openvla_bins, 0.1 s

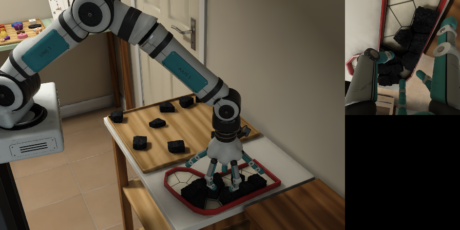R 151 186 1172, 3 85 53, -17 52 -83, 71, tips 0 -44 147, 108 -35 133, 26 35 147, -26 35 147, -109 -35 132. Base. Camera 849, -3 -85 -52

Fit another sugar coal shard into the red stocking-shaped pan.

120 120 140 127 97 109 119 128 128 128 128 128 128 127 128 128 128 128 128 128 128 128 128 128 128
